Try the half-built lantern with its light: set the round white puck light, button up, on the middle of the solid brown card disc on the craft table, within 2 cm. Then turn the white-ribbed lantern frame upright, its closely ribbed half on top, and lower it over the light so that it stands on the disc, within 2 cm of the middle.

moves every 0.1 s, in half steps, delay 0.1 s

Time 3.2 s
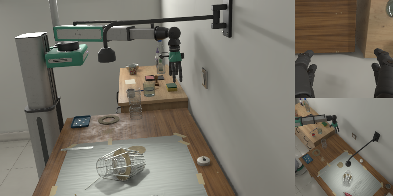C519 R535620685500600500492500600126t518426647i518574647m482574647r482426647e513558696

hold
R500504500
R500516500e500516500
R500532500e500532500
R500546500e500540500
R500554500e500544500
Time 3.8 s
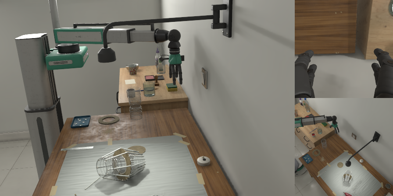C519 R535625685500600500492500600126t518426647i518574647m482574647r482426647e513562696

R500556500e500544500
R500556500e500542500
R500558500e500542500
R500554500e500542500
R500556500e500542500
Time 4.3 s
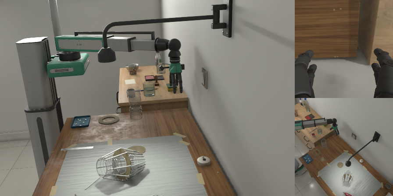C519 R535637685500600500492500600126t518426647i518574647m482574647r482426647e513574696

R500552500e500542500
R500542500e500542500
R500524500e500524500
hold
hold
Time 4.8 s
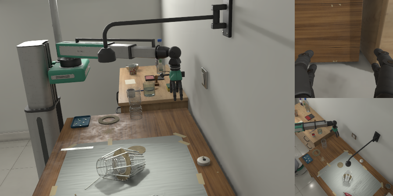C519 R535647685500600500492500600126t518426647i518574647m482574647r482426647e513585696

R499500476499504498500t500506500i500494500m500494500r500506500
R498500447500508496500t500512500i500488500m500488500r500512500
R498500420501514493500t500511500i500489500m500489500r500511500
R499498404500516491500t500509499i500490499m500490499r500510499
R499498395497516490500t500506500i500489500m500489500r500511500
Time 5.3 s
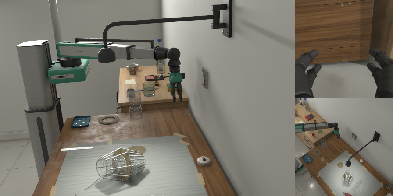C519 R535647671504600500500500600107t518438647i518562647m482562647r482438647e511585687

R499498395497516490500t500505500i500489500m500489500r500511500
R500498397497516490500t500506500i500488500m500488500r500512500
R502498396497516490500t500507500i500489500m500489500r500511500
R504498397497514490500t500508500i500496500m500496500r500504500
R504498397497514490500t500508500i500496500m500496500r500504500
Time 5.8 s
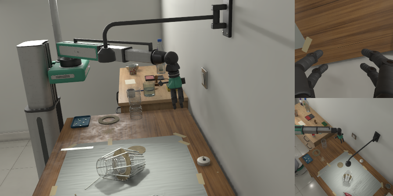C519 R535646642513599497516501599080t518449647i518545647m482545647r482455647e508585662

R507498398496514491500t500508500
R509496397496514491500t500504500i500487499m500487499r500513499
R509496397497512490500t500499500i500499500m500499500r500501500
R509496397497512490500t500505500i500495500m500495500r500505500
R512496400496512491500t500502500i500505500m500505500r500495500
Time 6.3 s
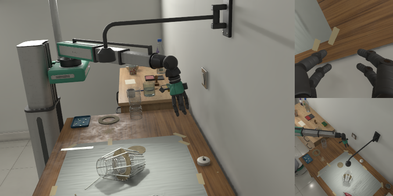C519 R538645613521597493528501596067t518456647i518538647m482538647r482462647e506585637

R514494399496512491500
R513494397496512491500
R513494397496510491500
R517494400496510491500
R519492399497510490500
